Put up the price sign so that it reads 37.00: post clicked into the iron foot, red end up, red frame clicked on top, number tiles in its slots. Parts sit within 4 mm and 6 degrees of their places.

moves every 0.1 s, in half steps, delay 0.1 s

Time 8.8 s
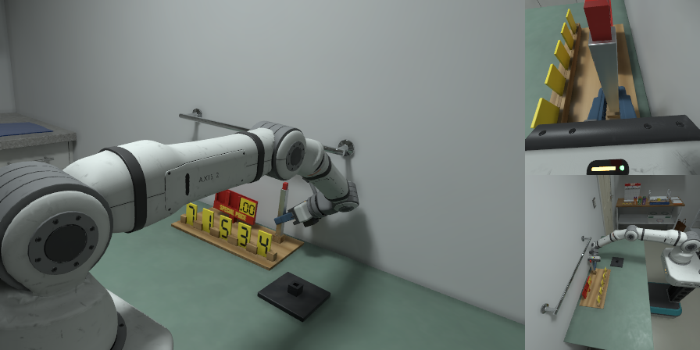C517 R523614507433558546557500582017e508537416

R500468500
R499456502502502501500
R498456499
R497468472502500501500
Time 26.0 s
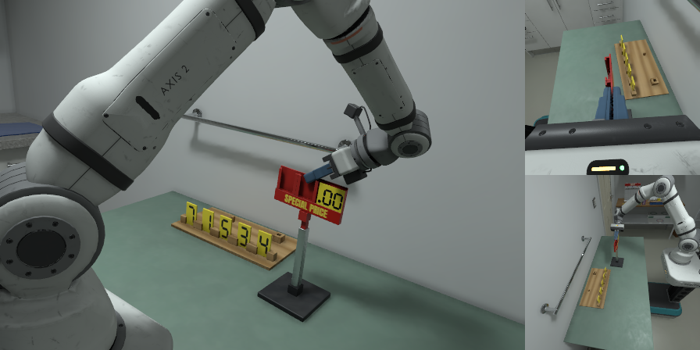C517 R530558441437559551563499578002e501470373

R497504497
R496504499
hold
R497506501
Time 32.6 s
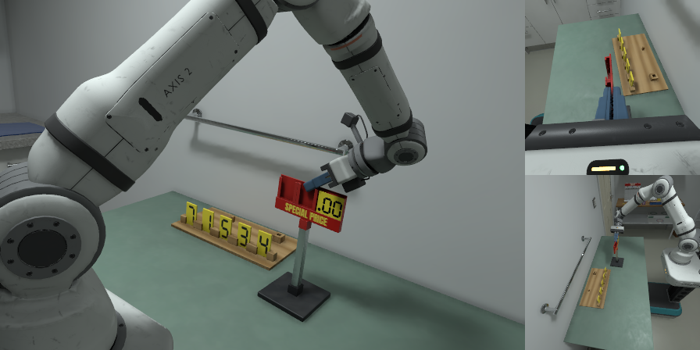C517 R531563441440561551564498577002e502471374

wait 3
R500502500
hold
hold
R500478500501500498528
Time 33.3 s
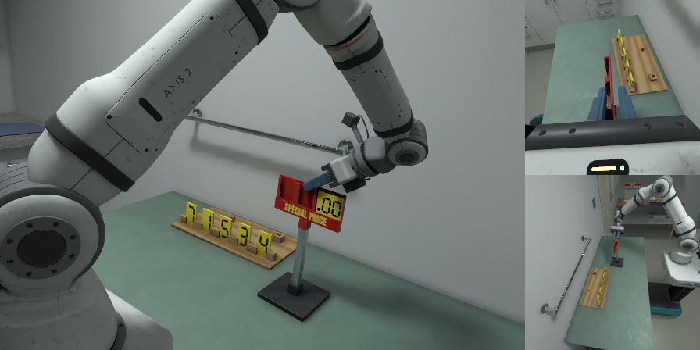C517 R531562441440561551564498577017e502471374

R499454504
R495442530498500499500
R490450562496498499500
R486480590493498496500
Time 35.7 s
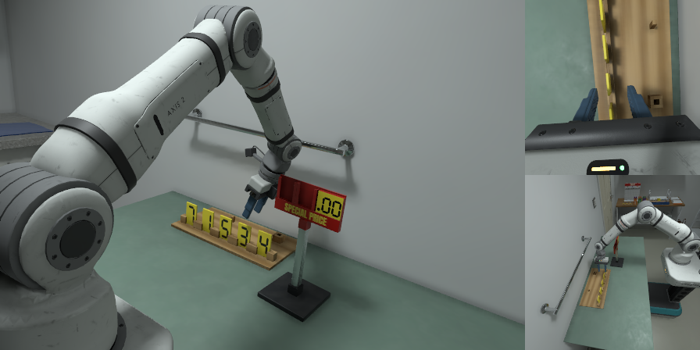C517 R501603491471594520557499582045e484490414

R484534497499500497476
R482542498
R485540501
R489532503
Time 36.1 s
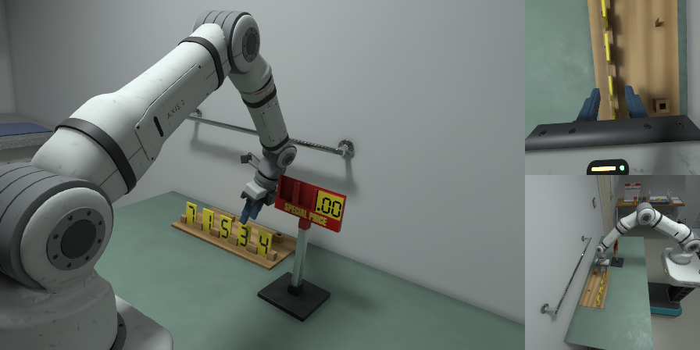C517 R499609490472594520557499582034e483493416

R491524503
R495514503
hold
hold
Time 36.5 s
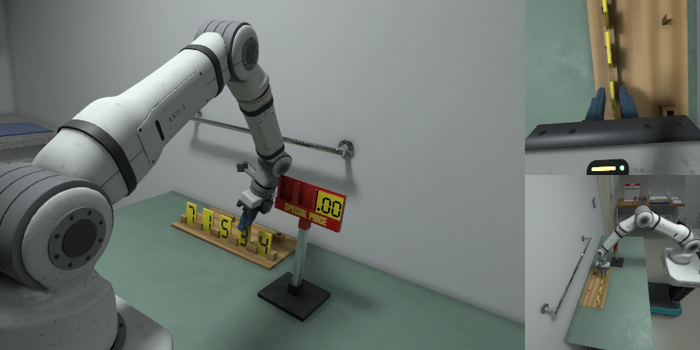C517 R497615491472594520557499582021e483496418

R501498498500500500478
hold
hold
hold
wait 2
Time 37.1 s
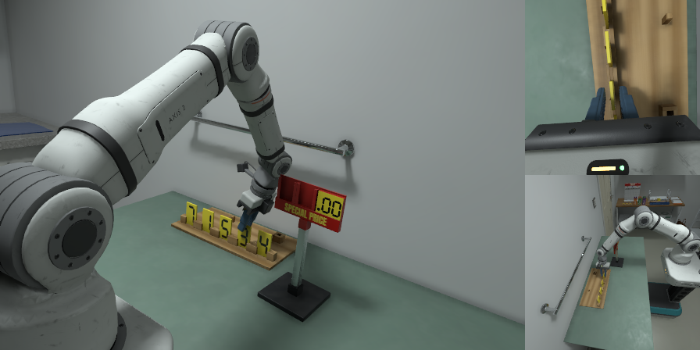C517 R497615491472594520557499582019e483496418

hold
hold
hold
hold
R498482499
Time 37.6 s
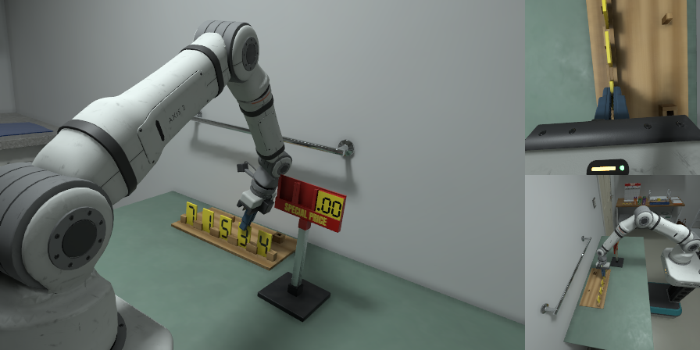C517 R497615491472594520557499582004e483496418

R498466499
R500452500
R500442500
R504422501
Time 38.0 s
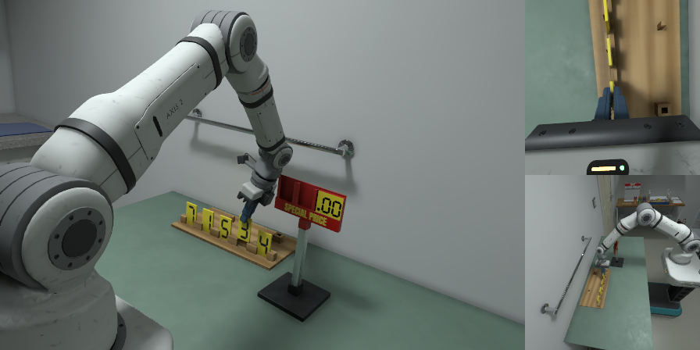C517 R497607491473594520557499582004e482492416

R506402500
R510392495498500499500
R516390490498502499500
R526394479
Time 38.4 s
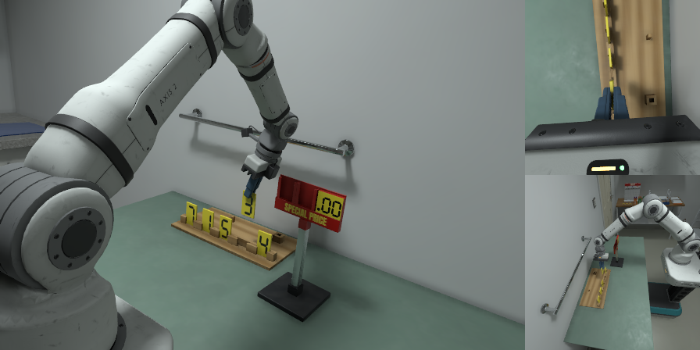C517 R499587490473594520557499582004e479482410

R536400467500502500500
R548410457499504502500
R556418451499504502500
R562426444500504500500
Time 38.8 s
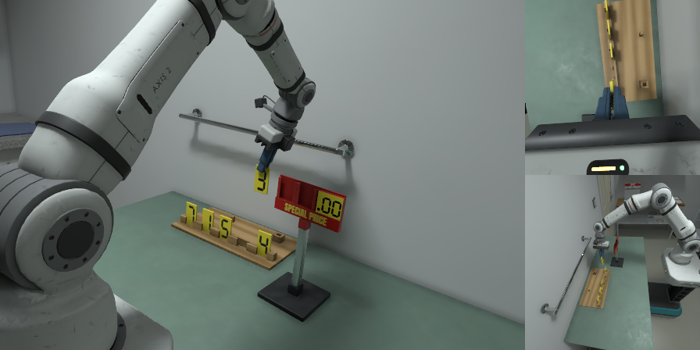C517 R507566483473594520559500581004e479473400

R565432441500504500500
R566434437500504500500
R568436438498504499500
R568438438
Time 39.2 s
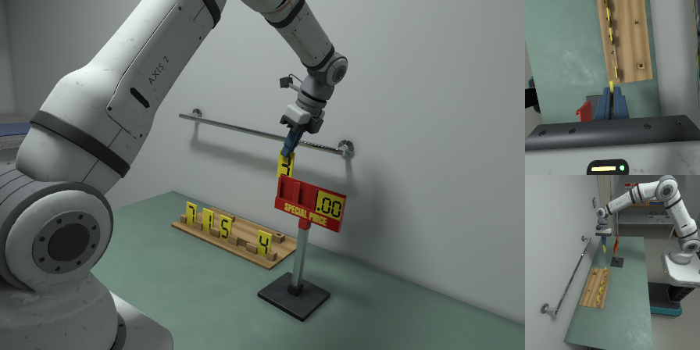C517 R521551470474594521561499579004e482466389

R564442439500502500500
R552454450
R537468464
R519484481
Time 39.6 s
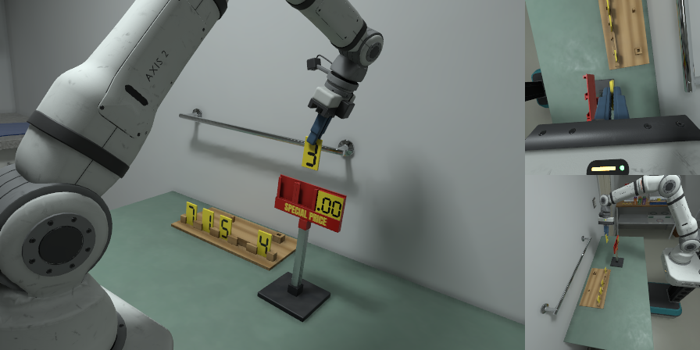C517 R534540458474594522563499578004e485464382

hold
hold
hold
R482500490
R461498477500502500500
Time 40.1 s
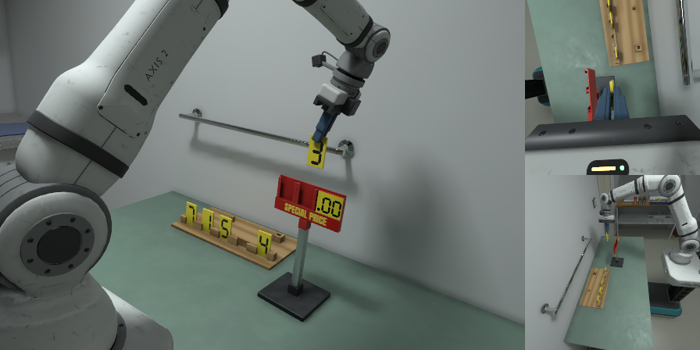C517 R535539457474594521562499578004e485463380

R441496466
R436498463500502500500
R448508471
R466516481
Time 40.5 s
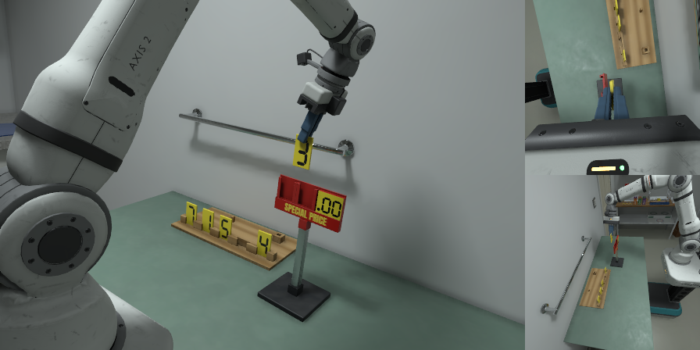C517 R525539451475594522563499577004e477457374

R484520491
R495520496
R500518500
R502518501500502500500
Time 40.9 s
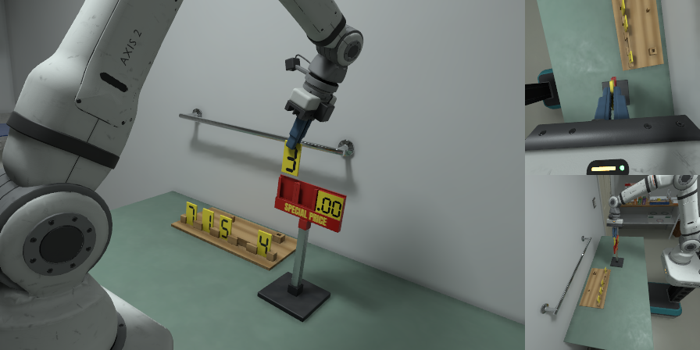C517 R520543448474594522564499577004e475455372

R500518500
R499516497
R500510500
hold
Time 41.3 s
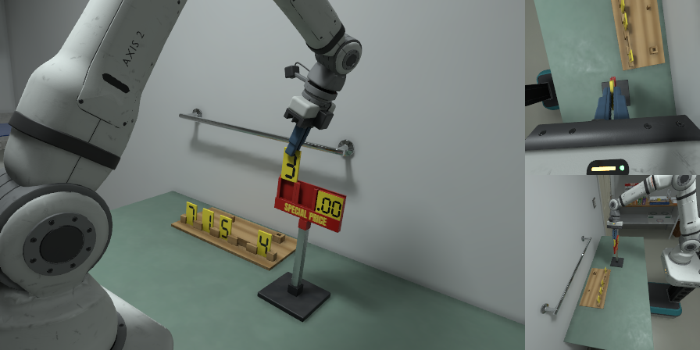C517 R520546448475594522564499577004e475456373

hold
hold
R500518500
R501538498
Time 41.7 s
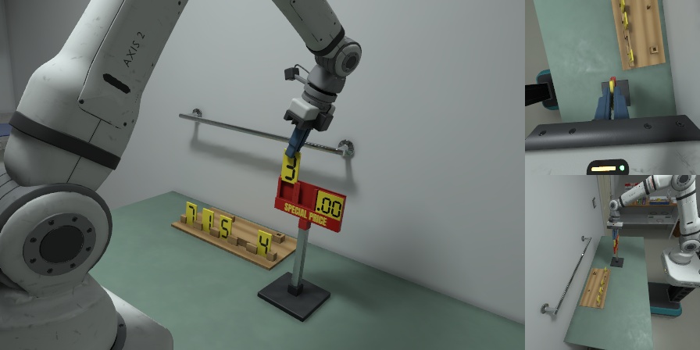C517 R520547448475594522564499577004e476456373

R500546500
R500540500
R498528499
R499522497
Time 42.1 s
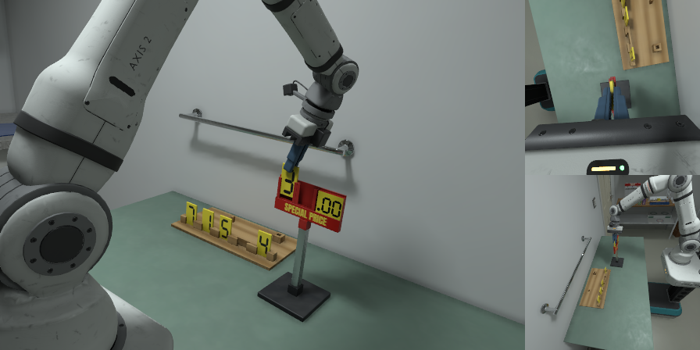C517 R520556449474594522564500577004e478458375

R501512498
hold
hold
R498500499500500500512
hold
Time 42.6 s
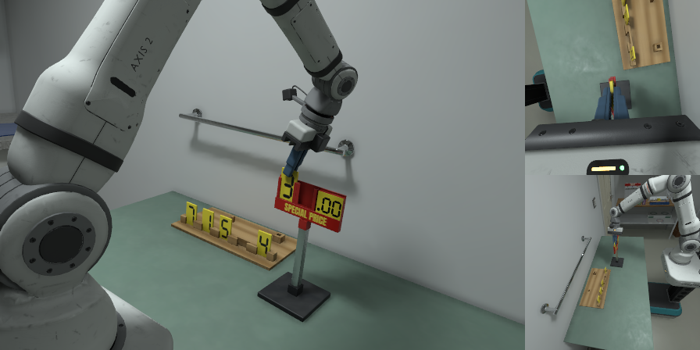C517 R520558448474594522564499577004e479458376

R497498501
hold
R500498500
hold
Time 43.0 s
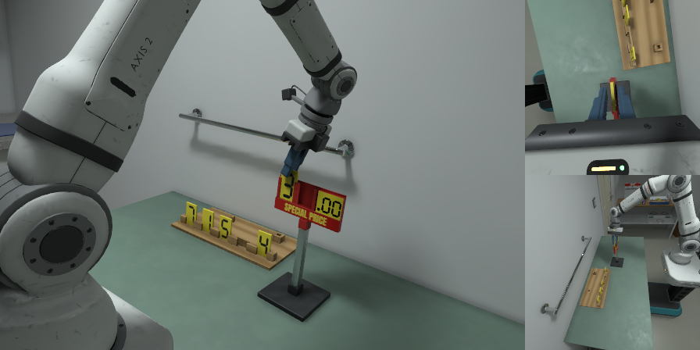C517 R520558449474594522564499577016e478458376

hold
hold
R500476500500500500530
R499456502503500503500
R485456514510500514500
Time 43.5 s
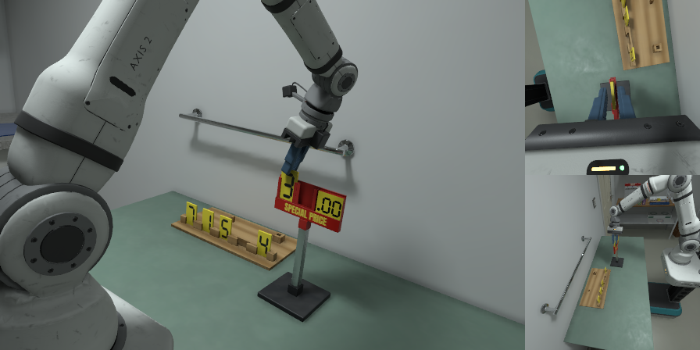C517 R520555449474594523564499577018e478458375

R467472529517498525500
R449496553522496528500
R434516569522496530500
R427532575517496526500
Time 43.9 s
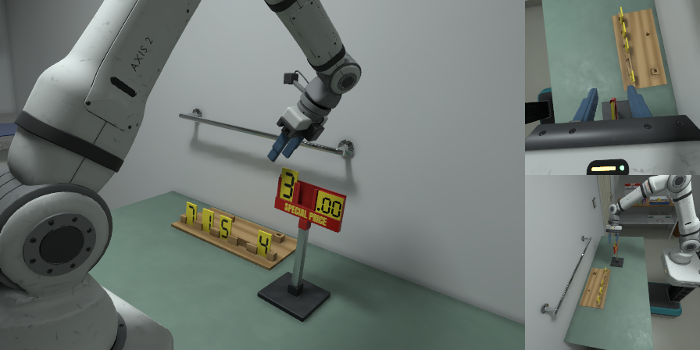C517 R514550455461586532563500578046e478458376

R429540578514496523500
R430546574512496521500
R430552572511498518500
R433558571510498514500
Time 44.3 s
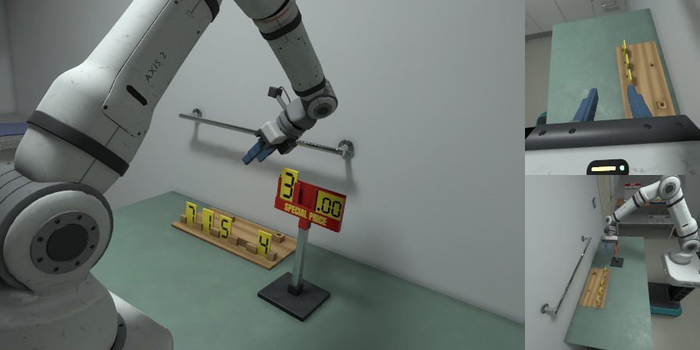C517 R497560473444573539560503580046e481464386

R436562568507498511500
R437564566506498508500
R437566564504498506500
R438570562505498504500
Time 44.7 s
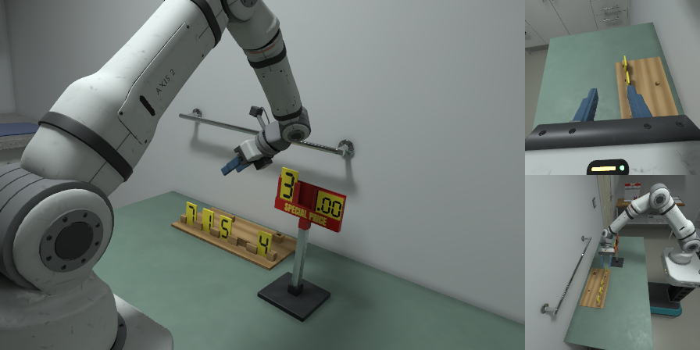C517 R483573487438567542558503581046e482473399

R439572560
R441572559504498501500
R439572558
R439572558503500499500
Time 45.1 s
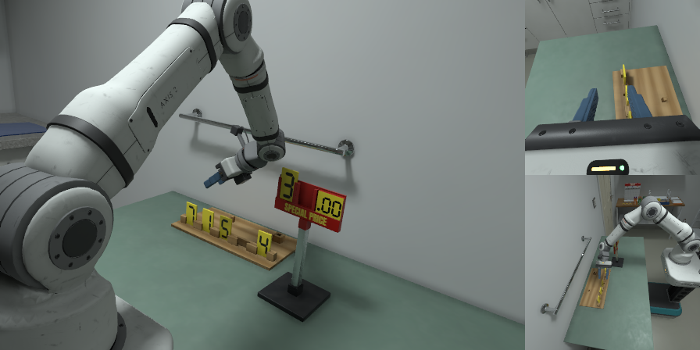C517 R472586498437565542557503582046e479485412

R442570555503500499500
R452556543503500499500
R467542529503500499500
R482522515
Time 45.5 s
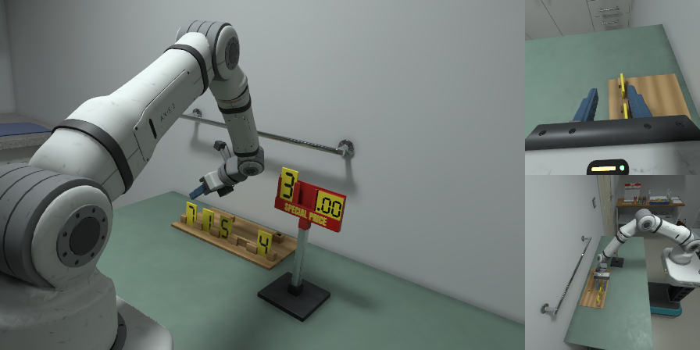C517 R459601510436564543557501582046e474496422

hold
hold
hold
hold
R489514520
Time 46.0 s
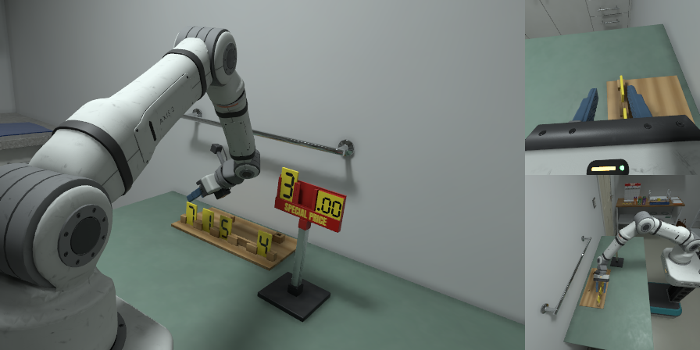C517 R458602512437564543557500582046e473499424

R481528538501500498476
R478540541
R483542534503502499500
R487536521
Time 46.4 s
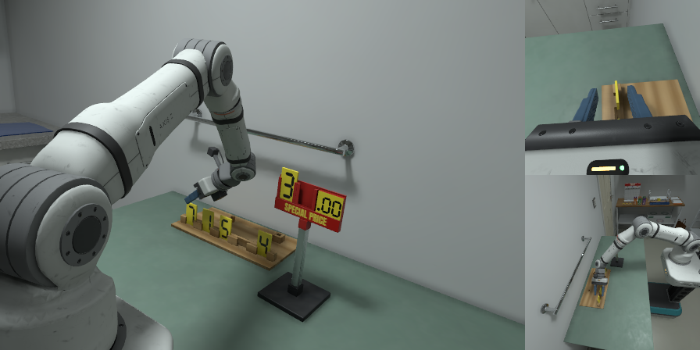C517 R455606517437565543557500582046e472505428

R490528511
R494514504
hold
hold
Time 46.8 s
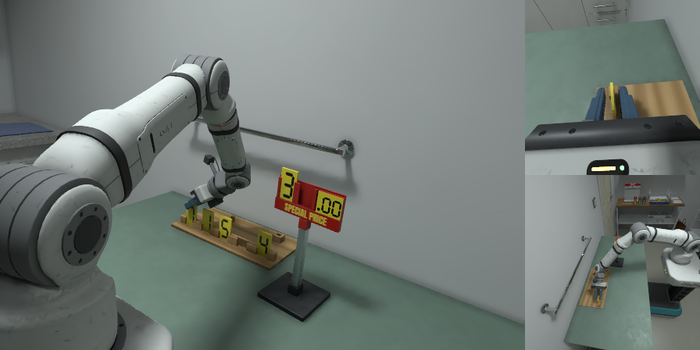C517 R453614521438565544557499582022e470511430

R501500498500500500478
hold
hold
hold
hold
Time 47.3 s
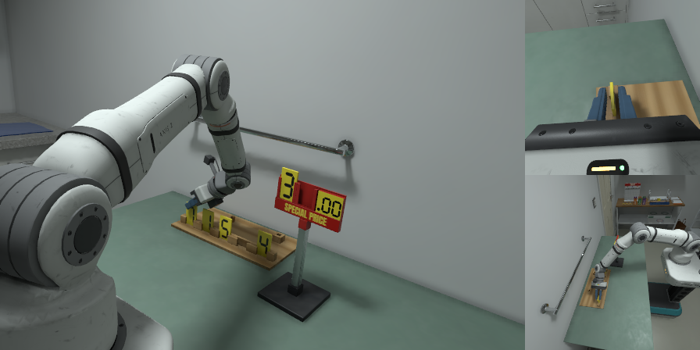C517 R453614521438565544557499582017e471511430

hold
hold
hold
R500484500
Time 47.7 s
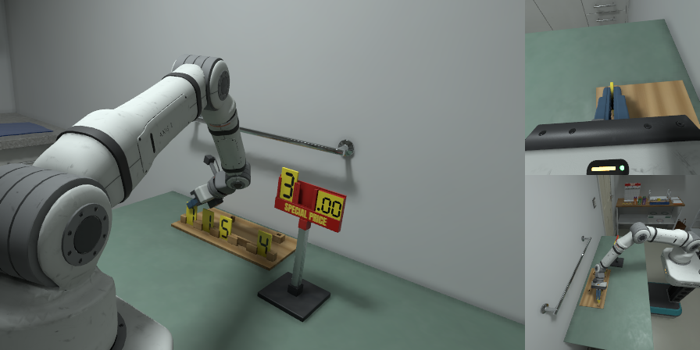C517 R453614521438565544557499582004e471511430

R500466500
R500454500
R500448500
R498430499
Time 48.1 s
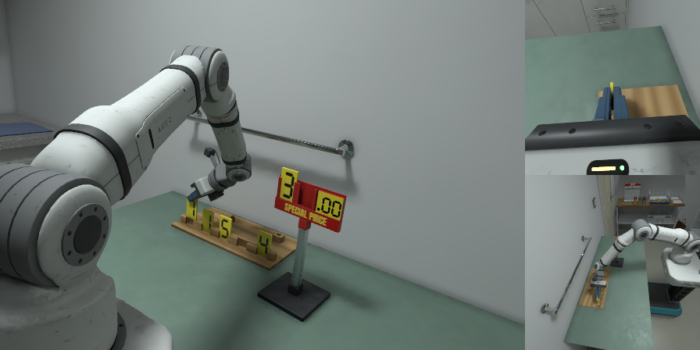C517 R453607521438564544557499582004e470507429

R501410496
R517404487
R540410473500502500500
R558422462
